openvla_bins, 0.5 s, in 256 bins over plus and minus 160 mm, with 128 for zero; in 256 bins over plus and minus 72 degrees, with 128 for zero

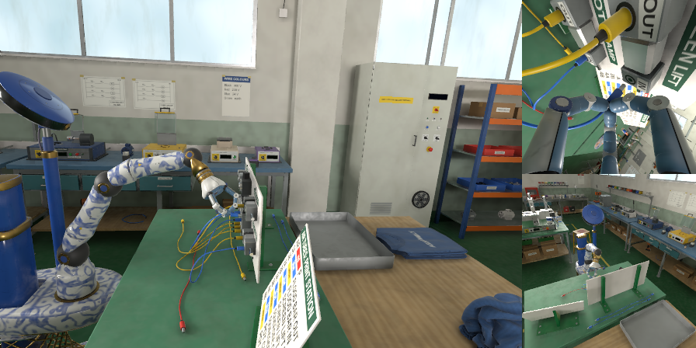R -107 139 1096, 57 79 -23, 42 -52 -74, 3, tips 0 -9 133, 9 5 131, -7 6 134. Base. Camera 647, 4 -97 -24

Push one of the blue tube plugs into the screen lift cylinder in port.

141 130 128 128 128 124 0 128 128 128 128 128 128 128 128 128 128 128 128
